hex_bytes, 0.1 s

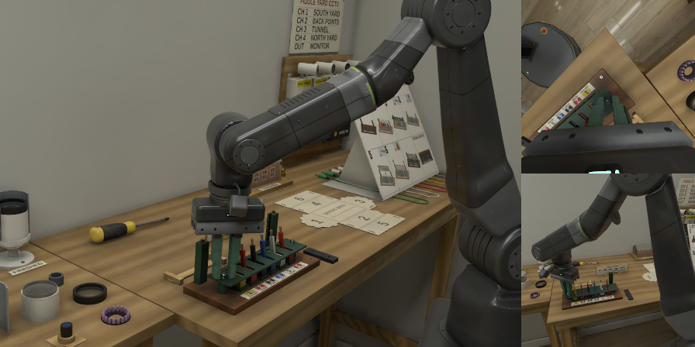R -26 431 905, 0 100 0, -96 0 -28, 15. Base. Camera 486, 2 28 96, 100 -8 0

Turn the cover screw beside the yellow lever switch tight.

8027FC80880B80855DDDA800800800
